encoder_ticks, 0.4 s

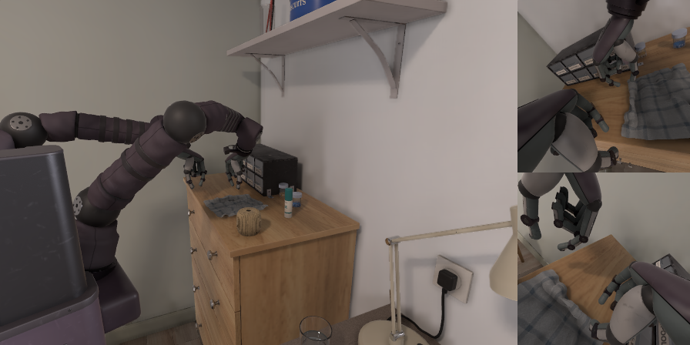R joints -13 -41 -65 102 -21 55 -57, 121 -697 64, 0 -5 -100, 100 -9 0, 14, tips 15 21 140, 15 64 141, 6 35 80, -9 32 70, -22 32 62. L joints -66 69 36 63 -53 45 39, 177 -556 81, -9 -2 -100, -28 96 1, 14, tips 15 -21 139, 15 -64 141, 7 -35 80, -9 -33 70, -22 -31 62. Torso joints 496. Camera -785 -61 410, 74 -62 -26, -64 -77 0
1903,1579,1310,3210,1812,2673,1399,14,15,21,140,15,64,141,6,35,80,-9,32,70,-22,32,62,1292,2834,2458,2764,1445,2562,2496,14,15,-21,139,15,-64,141,7,-35,80,-9,-33,70,-22,-31,62,496

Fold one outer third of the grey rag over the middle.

1803,1546,1264,3117,1777,2762,1314,14,14,21,140,15,64,141,6,35,80,-9,32,70,-22,32,62,1177,2873,2344,2675,1430,2611,2775,13,14,-20,140,15,-64,141,7,-35,80,-9,-33,70,-22,-31,62,496
